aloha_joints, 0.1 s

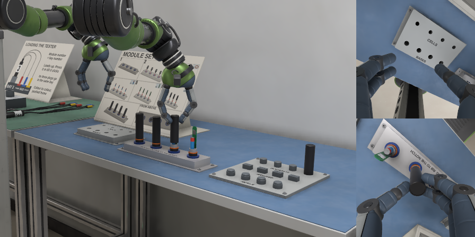R joints -28 0 88 -37 -77 -103, 457 -88 122, -3 3 -100, -71 70 4, 14, tips 0 -15 145, 12 17 146, -12 15 146. L joints 21 2 92 40 -89 96, 485 300 167, 1 1 -100, 43 -90 0, 60, tips 0 39 146, 12 -38 147, -12 -38 147. Torso joints 836. Base. Camera -533 -1002 388, 72 66 -20, 68 -73 2
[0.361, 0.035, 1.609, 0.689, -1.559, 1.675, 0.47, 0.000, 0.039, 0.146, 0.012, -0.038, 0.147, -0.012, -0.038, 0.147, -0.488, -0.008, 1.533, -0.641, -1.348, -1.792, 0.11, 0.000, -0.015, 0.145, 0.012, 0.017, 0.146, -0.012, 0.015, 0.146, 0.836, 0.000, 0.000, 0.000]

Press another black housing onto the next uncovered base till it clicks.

[0.361, 0.035, 1.609, 0.689, -1.559, 1.675, 0.48, 0.000, 0.039, 0.145, 0.012, -0.038, 0.147, -0.012, -0.037, 0.147, -0.489, -0.006, 1.523, -0.642, -1.343, -1.786, 0.00, 0.000, -0.004, 0.140, 0.012, 0.006, 0.142, -0.012, 0.005, 0.142, 0.836, 0.000, 0.000, 0.000]
